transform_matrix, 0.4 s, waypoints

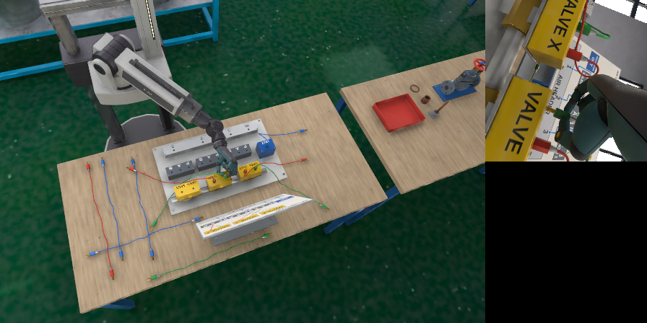R 632 303 957, 75 -57 -34, 64 76 12, 0, tips 17 35 106, 20 57 104, 7 32 69, -8 29 64, -17 31 56. Base. Camera 1135 73 2276, -38 23 -90, 35 93 9
matrix: -0.191 0.638 0.746 0.632 0.304 0.761 -0.573 0.303 -0.933 0.117 -0.340 0.957; gripper: 0.000; thumb: 0.017 0.035 0.106; index: 0.020 0.057 0.104; middle: 0.007 0.032 0.069; ring: -0.008 0.029 0.064; little: -0.017 0.031 0.056
base: 0.000 0.000 0.000

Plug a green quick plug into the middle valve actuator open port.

matrix: -0.192 0.639 0.745 0.630 0.306 0.760 -0.574 0.306 -0.933 0.118 -0.341 0.954; thumb: 0.020 0.046 0.098; index: 0.021 0.048 0.099; ring: -0.008 0.029 0.062; little: -0.016 0.031 0.057
